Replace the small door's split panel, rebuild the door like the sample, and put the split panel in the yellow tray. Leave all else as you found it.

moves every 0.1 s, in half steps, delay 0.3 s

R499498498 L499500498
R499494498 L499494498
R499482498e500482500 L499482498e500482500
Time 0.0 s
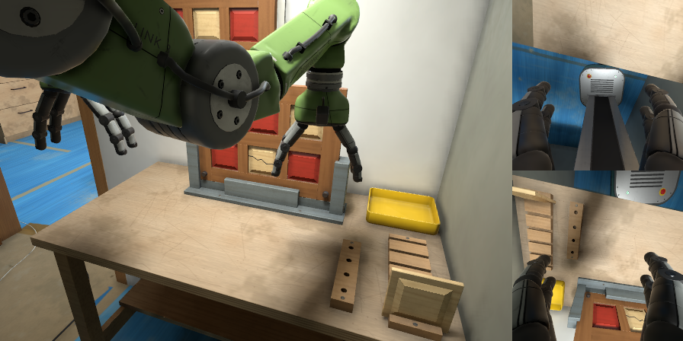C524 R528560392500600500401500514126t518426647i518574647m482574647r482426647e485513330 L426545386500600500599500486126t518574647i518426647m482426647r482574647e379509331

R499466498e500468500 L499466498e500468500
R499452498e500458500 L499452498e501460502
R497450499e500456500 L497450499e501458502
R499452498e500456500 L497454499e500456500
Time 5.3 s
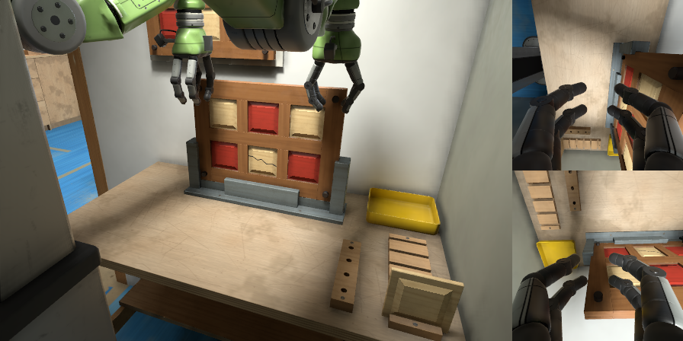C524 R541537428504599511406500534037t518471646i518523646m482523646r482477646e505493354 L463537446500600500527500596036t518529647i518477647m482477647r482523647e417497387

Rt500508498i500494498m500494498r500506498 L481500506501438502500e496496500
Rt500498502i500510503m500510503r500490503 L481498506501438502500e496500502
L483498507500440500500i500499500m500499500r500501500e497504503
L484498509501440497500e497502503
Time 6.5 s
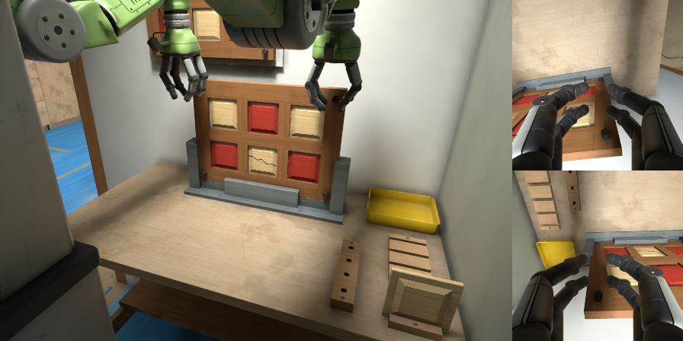C524 R541537429504599511406500534025t518480646i518520646m482520646r482480646e505493354 L456537456503600507412499547025t518520647i518480647m482480647r482520647e416501390

hold
hold
hold
hold
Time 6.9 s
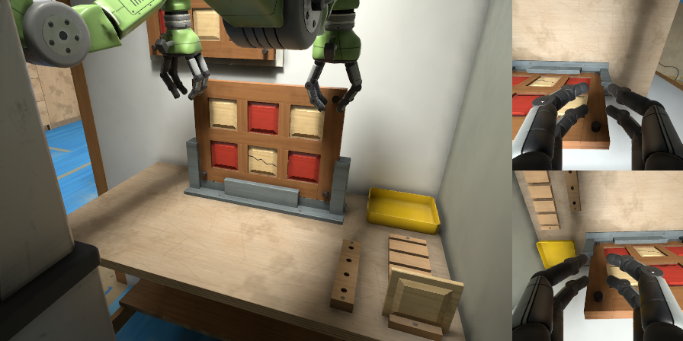C524 R541537429504599511406500534025t518480646i518520646m482520646r482480646e505493354 L456537459504599511406500534025t518520647i518480647m482480647r482520647e416502391

R502500510 L506498508
R507498521 L510498520
R511498526 L511498526502502499500
R511498526 L511498526
R507498521 L508498520
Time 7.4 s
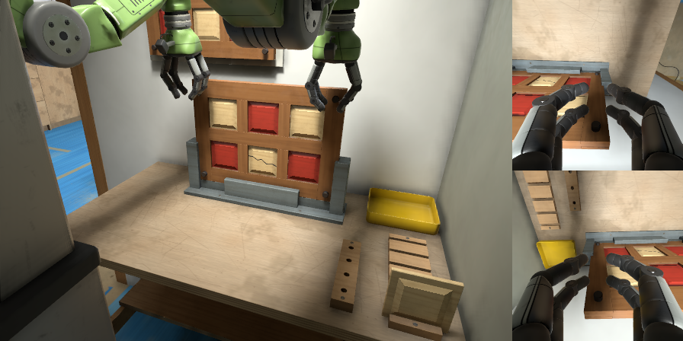C524 R541537430504599511406500534025t518480646i518520646m482520646r482480646e506492357 L457537461504599511406500534025t518520647i518480647m482480647r482520647e417502393

R504498516 L504498516
R501498508502500499500 L501496508
hold
hold
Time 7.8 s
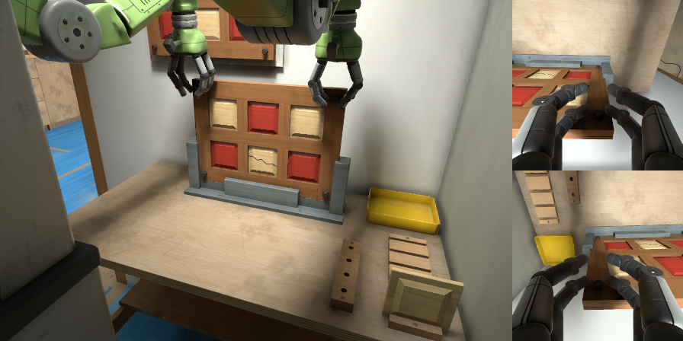C524 R543537435504599511406500534025t518480646i518520646m482520646r482480646e507492360 L459537466504599511406500535025t518520647i518480647m482480647r482520647e419501396

hold
R499498498
Lm500511499r500489499
Lm500516494r500484494
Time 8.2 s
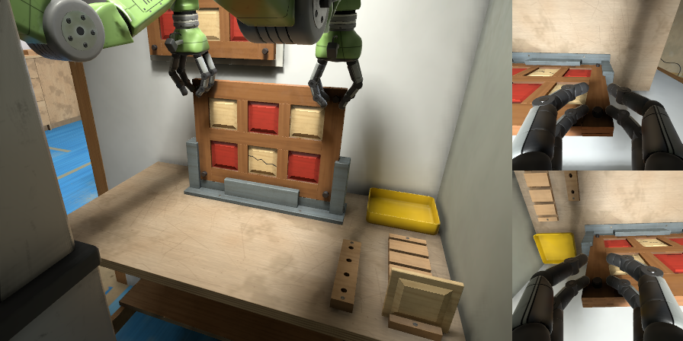C524 R544537436504599512406500534025t518480646i518520646m482520646r482480646e508492361 L460537467504599512406500535025t518520647i518480647m482480647r482520647e420501397

Lm500516494r500484494
Lm500515493r500485493
Lm500515493r500485493
hold
